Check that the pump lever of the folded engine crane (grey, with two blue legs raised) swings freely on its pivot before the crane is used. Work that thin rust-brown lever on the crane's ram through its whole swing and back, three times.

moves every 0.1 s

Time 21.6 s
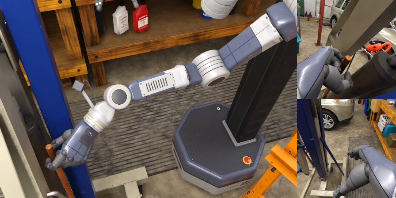C552 R475628445506576436400505496096t515488623i521606624m504606625r487607622l472604602e550613436 L434666334416553487496517598012t517471607i517433608m506457570r490459563l478461556e545652403

L503500501t500510500i499491499m500500505r500501505l500500502
L503501500t500503500i500497500m500500506r500500502
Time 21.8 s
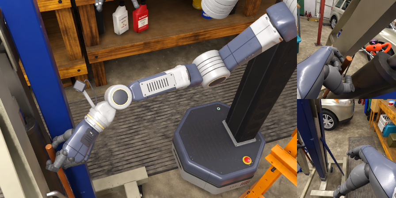C552 R475628445506576436400505496096t515488623i521606624m504606625r487607622l472604602e550613436 L434666334416553487496517599020t516477606i517428607m506457572r490460565l478461556e546653404

L507499501i500501500m500500503
L512497502t500499500l501500502
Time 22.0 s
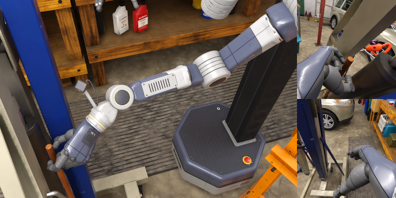C552 R474628445506576436400505496096t515488623i521606624m504606625r487607622l472604602e551613436 L436666334416553487496517599020t517477607i517428607m506457575r490460566l478461558e547653404

L521496503499500501500m500500499
L531495504499500503500
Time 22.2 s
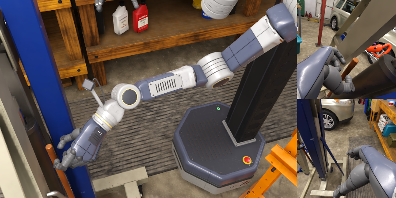C552 R474628445506576436400505496096t515488623i521606624m504606625r487607622l472604602e551613436 L441665334415552487495517598019t517477607i517429607m506457575r490460566l479461559e550656406

L540497506498500507500
L546499506497500510500
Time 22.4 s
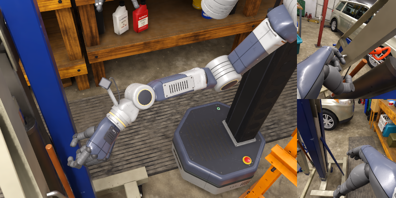C552 R475628445506576436400505496096t515488623i521606624m504606625r487607622l472604602e551613436 L448664335413548486495518598019t517477607i517429607m506457574r490460566l479461559e558662408

L547502506497500511500
L544502505497501511500
